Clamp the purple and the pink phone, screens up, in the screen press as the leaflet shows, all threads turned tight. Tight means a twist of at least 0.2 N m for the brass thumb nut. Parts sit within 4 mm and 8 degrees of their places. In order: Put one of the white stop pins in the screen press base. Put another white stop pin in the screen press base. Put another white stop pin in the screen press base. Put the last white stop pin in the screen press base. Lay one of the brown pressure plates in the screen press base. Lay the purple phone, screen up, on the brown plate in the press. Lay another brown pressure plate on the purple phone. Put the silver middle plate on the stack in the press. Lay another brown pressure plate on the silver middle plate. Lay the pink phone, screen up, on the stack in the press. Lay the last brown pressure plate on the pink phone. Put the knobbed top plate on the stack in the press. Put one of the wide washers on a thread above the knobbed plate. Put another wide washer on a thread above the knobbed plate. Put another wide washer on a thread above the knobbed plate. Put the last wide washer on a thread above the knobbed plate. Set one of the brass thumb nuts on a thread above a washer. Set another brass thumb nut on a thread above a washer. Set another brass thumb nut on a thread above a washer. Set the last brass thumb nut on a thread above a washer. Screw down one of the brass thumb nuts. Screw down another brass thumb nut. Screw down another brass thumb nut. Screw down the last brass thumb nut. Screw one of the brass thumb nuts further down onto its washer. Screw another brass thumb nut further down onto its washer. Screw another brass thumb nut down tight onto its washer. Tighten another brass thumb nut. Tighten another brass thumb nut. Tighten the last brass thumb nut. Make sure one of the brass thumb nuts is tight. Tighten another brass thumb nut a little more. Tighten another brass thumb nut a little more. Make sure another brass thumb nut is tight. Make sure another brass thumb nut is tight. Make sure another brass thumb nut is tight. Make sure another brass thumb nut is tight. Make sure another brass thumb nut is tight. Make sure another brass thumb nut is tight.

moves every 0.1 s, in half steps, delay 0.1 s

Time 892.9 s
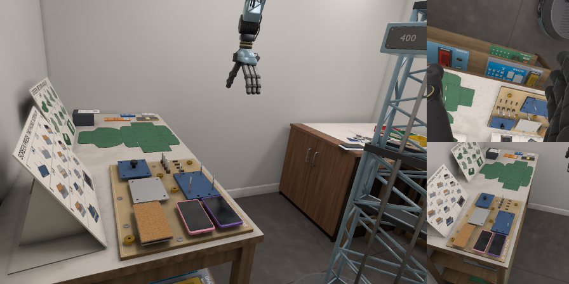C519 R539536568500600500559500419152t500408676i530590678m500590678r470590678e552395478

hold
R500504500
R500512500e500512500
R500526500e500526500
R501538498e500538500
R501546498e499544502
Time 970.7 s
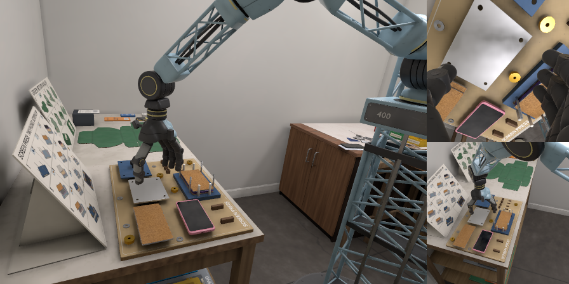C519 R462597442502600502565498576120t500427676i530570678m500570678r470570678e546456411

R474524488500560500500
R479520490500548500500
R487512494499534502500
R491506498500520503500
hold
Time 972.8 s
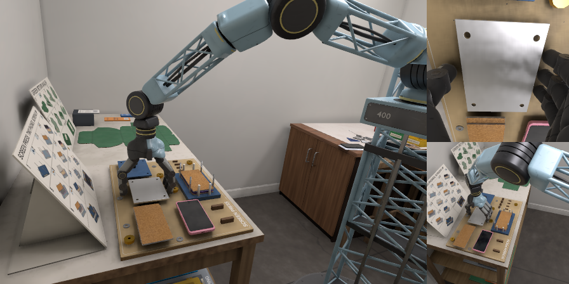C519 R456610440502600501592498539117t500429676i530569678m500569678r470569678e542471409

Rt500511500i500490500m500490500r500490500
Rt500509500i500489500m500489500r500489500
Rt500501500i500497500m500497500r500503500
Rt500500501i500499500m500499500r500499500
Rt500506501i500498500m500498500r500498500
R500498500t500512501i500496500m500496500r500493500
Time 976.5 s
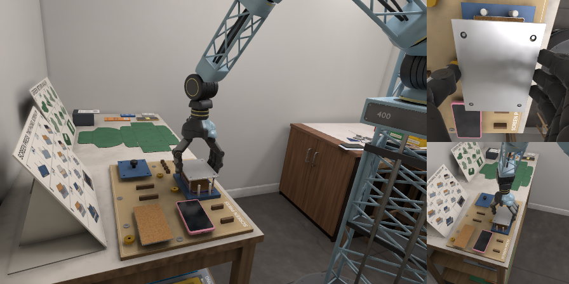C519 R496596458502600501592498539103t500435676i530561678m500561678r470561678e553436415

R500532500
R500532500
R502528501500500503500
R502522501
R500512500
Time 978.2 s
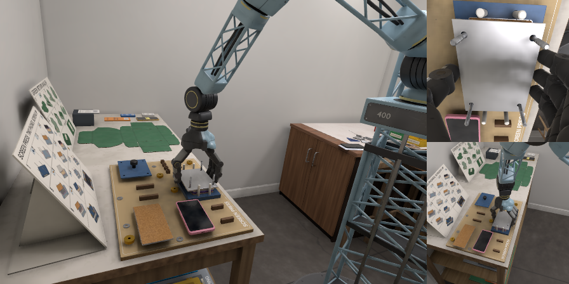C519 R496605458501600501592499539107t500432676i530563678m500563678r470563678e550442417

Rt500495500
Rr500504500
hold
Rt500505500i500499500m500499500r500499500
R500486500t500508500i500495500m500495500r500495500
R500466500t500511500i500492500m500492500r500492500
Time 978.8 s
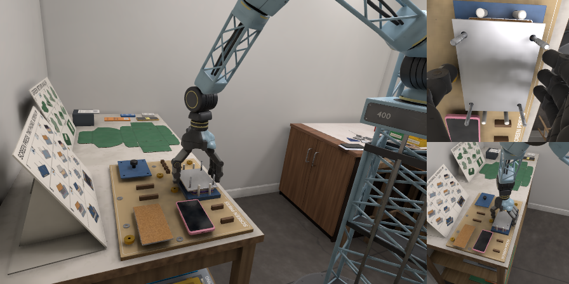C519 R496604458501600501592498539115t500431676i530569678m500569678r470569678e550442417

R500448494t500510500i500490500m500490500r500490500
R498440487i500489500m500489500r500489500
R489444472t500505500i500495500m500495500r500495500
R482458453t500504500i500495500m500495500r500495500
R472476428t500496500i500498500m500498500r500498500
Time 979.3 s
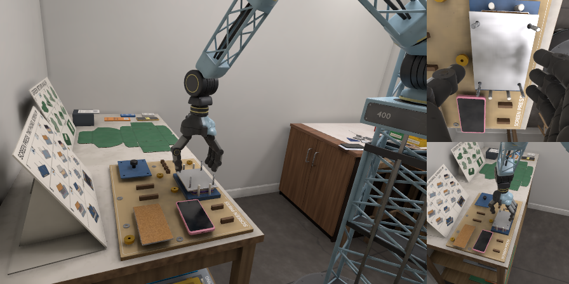C519 R494591453501600501592499539094t500440676i530557678m500558678r470558678e556433411

R463488411501500498500i500499500m500499500r500499500
R461496401t500499499i500498500m500498500r500498500
R461500398t500505499
R459508400t500506500i500498500m500498500r500498500
R460516402t500501500i500499500m500499500r500499500
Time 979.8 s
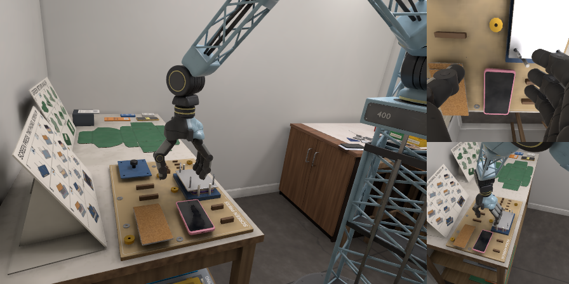C519 R484590427502600501592498539091t500441676i530555678m500555678r470555678e558439394

R460524402t500502500
R461530404t500504500i500497500m500497500r500497500
R464532406t500499500i500500501m500499500r500499500
R465532412t500501500i500501500m500501500
R472526428i500501500m500501500r500501500
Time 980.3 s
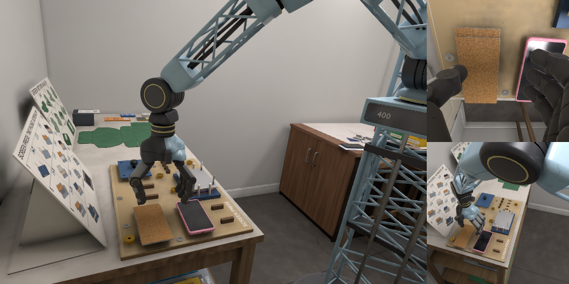C519 R474596404502600502592497539087t500443676i530554678m500553678r470553678e558450384

R480518449
R489510472
R495504490
hold
hold
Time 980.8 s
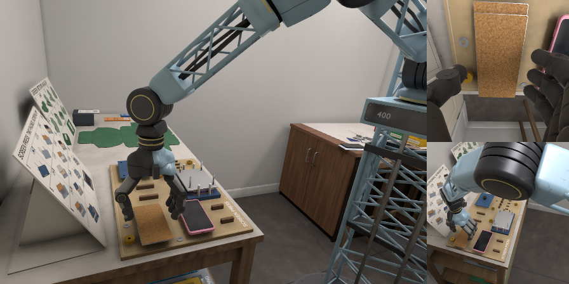C519 R470600394502600501592498539088t500443676i530554678m500554678r470554678e558458379

R502510501
R502522504
R502530504
R500530503
R500526500
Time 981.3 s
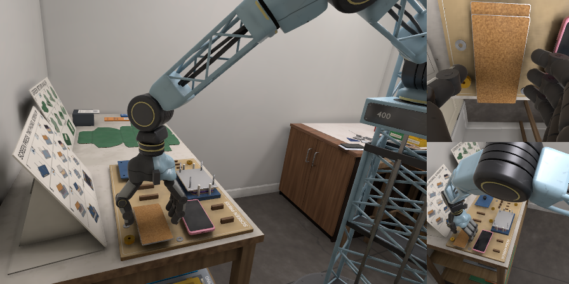C519 R471606395502600501592498539088t500443676i530554678m500554678r470554678e556461380

R500518500
hold
hold
R501500498
hold
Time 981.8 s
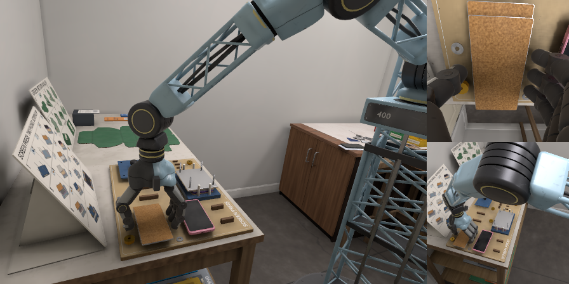C519 R471608395502600501592498539088t500443676i530554678m500554678r470554678e556463380

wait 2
Rt500504500i500497500m500496500r500496500
Rt500507500i500493500m500493500r500493500
Rt500510500i500490500m500490500r500490500
Rt500512500i500488500m500489500r500489500
Rt500512500i500488500m500488500r500488500
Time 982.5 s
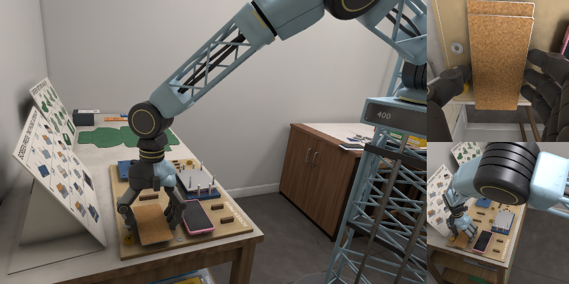C519 R471608395502600501592498539074t500450676i530547678m500547678r470547678e556463380

Rt500501500i500501500m500501500r500501500
Rt500505500i500500499m500500499r500500499
Rt500506499m500500499r500500499
R500492500t500507499i500497500m500497500r500497500
R500480500
R502464507i500496500m500496500r500496500
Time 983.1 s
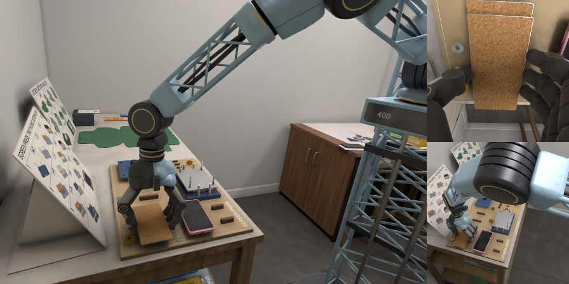C519 R471607395502600501592498539072t500451676i530547678m500547678r470547678e556462380

R507454519
R514452536498500499500
R521462549
R526470565
R532472577
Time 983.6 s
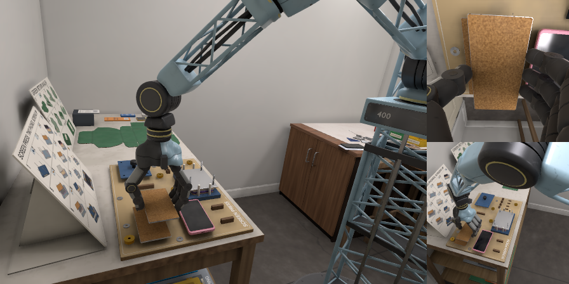C519 R475596405502600500592498539072t500451676i530546678m500546678r470546678e558450384

R535470588
R539470593501500498500
R539472596
R540480595
R540486598
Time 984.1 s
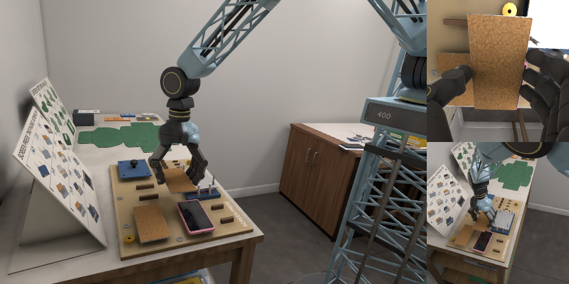C519 R485589430502600501592498539072t500451676i530546678m500546678r470546678e558437397

R541492600
R540494595
R537494586
R530498570
R520504551
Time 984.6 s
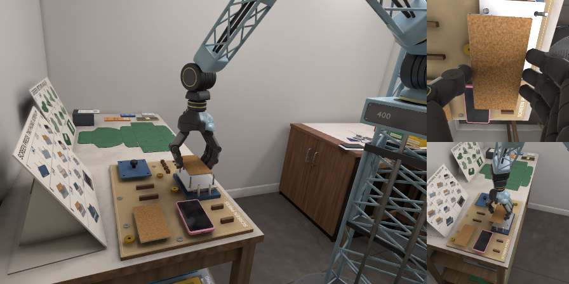C519 R494588452502600501592498539072t500451676i530546678m500546678r470546678e557432409

R512514529
R507524511
R503524503
hold
hold
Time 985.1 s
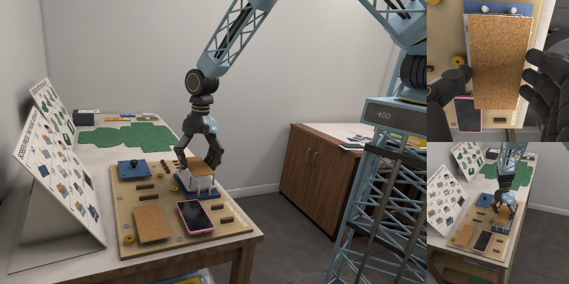C519 R496592458502600501592497539072t500451676i530546678m500546678r470546678e555434414

hold
hold
R498504499
R498506499
R500506500
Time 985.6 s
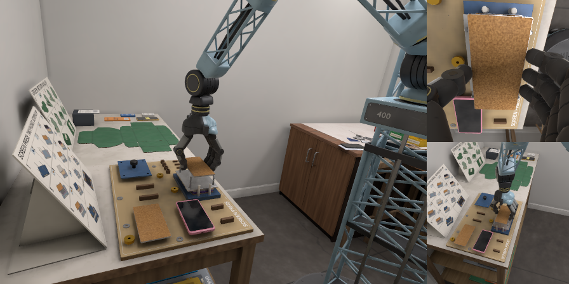C519 R496593457502600501592498539072t500451676i530546678m500546678r470546678e555434414

R500506500
R500508500
R500510500
hold
hold
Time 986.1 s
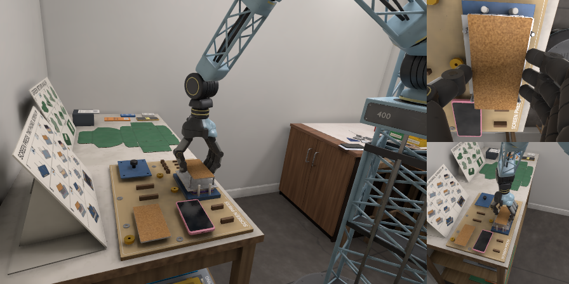C519 R496595458502600501592497539072t500451676i530546678m500546678r470546678e554436414

hold
R501500498
hold
R501500498
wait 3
R500514500
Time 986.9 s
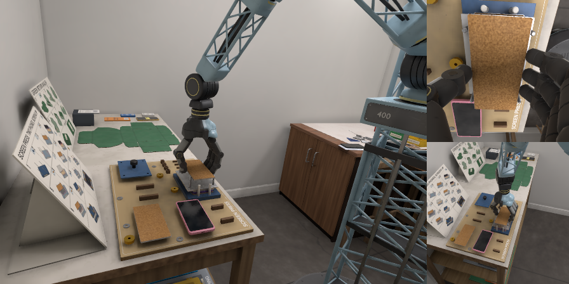C519 R496595457502600501592498539072t500451676i530546678m500546678r470546678e554436414

R500526500
R500530500
R500524500
hold
R500502500
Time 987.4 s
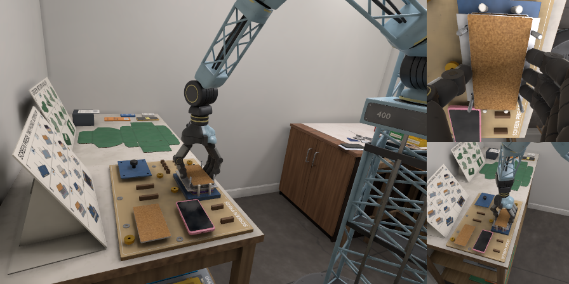C519 R496601457503600501592497539072t500451676i530546678m500546678r470546678e551440415

hold
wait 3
R499498502
hold
hold
hold
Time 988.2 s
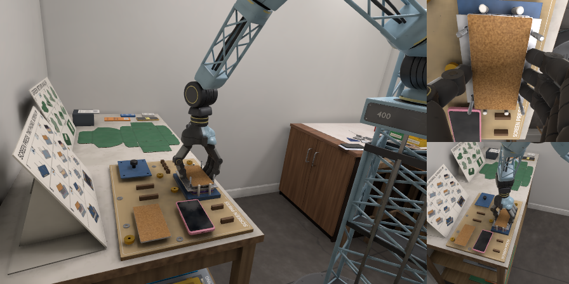C519 R496601457502600501592498539072t500451676i530546678m500546678r470546678e551440415

R502500501t500503500i500498500m500498500r500498500
R502502501t500501500i500499500m500499500r500500501
Rt500499500i500501500m500501500r500501500
Rt500499500
Rt500499500i500502500m500502500r500501500
Rt500497500i500504500m500504500r500504500
Rt500494500i500507500m500507500r500507500
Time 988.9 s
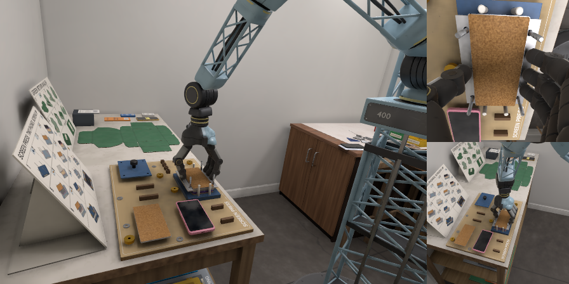C519 R496602458502600501592498539074t500450676i530547678m500547678r470547678e551440415

Rt500494500
hold
R500496500t500499500i500501500m500501500r500501500
R501480498
R501460496
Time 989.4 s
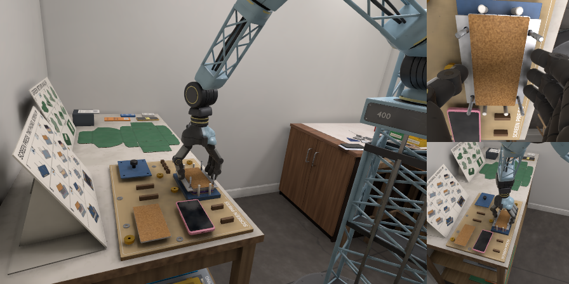C519 R496601458502600501592498539086t500444676i530553678m500554678r470554678e552439415

R499448486
R501448472
R501462446
R504480424
R503502408500502500500
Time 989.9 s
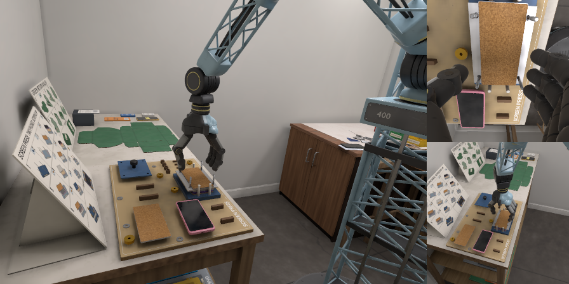C519 R497589449502600501592498539086t500444676i530553678m500554678r470553678e558431406

R502520399
R503530395500502500500
R502532393500502500500
R503532398500502500500
R504530406500502500500
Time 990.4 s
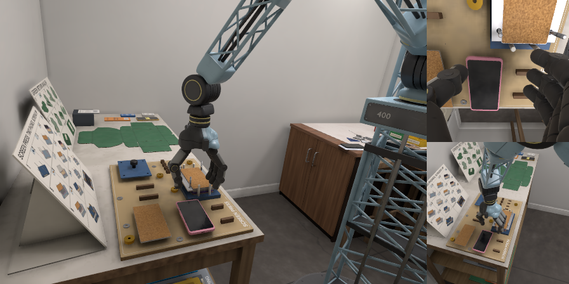C519 R497594425502600501593498538086t500444676i530553678m500554678r470553678e561435393

R503522426
R502516449
R501508474
hold
R500498500
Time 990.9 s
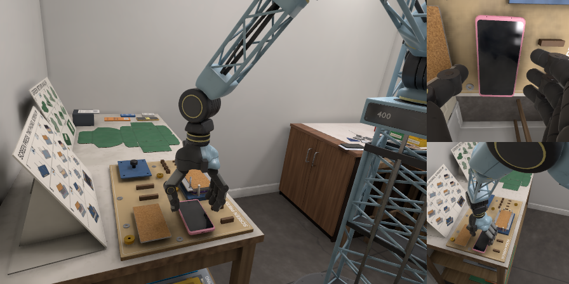C519 R498600407502600501593498537086t500444676i530553678m500554678r470553678e564440382

hold
R500502500
R502520501
R503536503
R500538503
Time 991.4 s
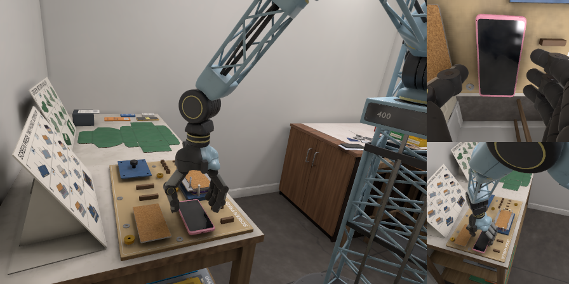C519 R498602407502600501593498537086t500444676i530553678m500554678r470553678e562442383

R499530502
R500516500
hold
hold
hold
